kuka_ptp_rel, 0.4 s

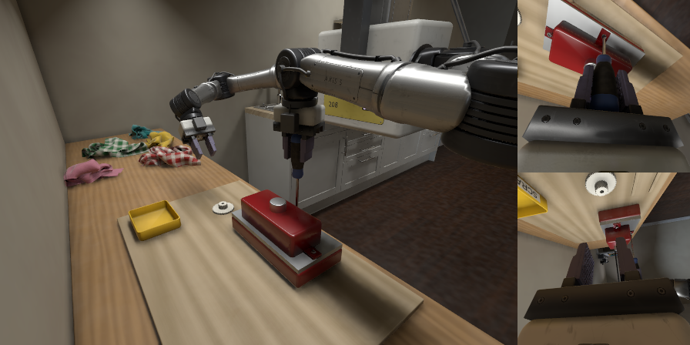R joints 70 66 -78 114 112 -58 -52, 456 -229 174, 0 67 -74, -100 0 0, 34. L joints 87 32 -82 128 92 -97 115, 371 82 234, 0 0 -100, -32 95 0, 29. Torso joints 381. Base. Camera 750 484 427, -52 -76 -40, -82 57 -3

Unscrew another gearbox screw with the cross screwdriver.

R: PTP_REL {A1 -0.01, A2 -0.02, A3 -0.02, A4 0.03, A5 -0.03, A6 0.05, A7 0.04}
L: PTP_REL {A1 0.86, A2 1.25, A3 1.88, A4 0.46, A5 2.01, A6 -1.28, A7 -16.71}
L: GRIP(0.3)
